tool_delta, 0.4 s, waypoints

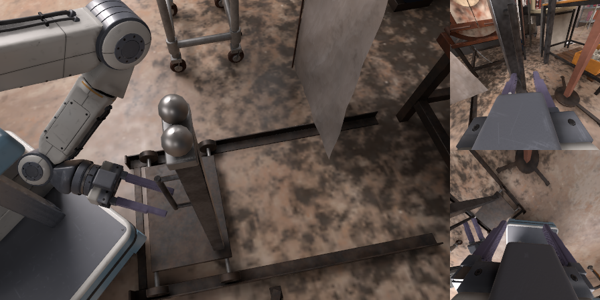R -224 422 -49, 0 100 0, -57 0 -82, 80. L -152 593 197, 93 28 -22, -23 0 -97, 35. Camera 1186, -5 88 46, 100 5 0

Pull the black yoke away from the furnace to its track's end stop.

R500500500 L466500490499485500515
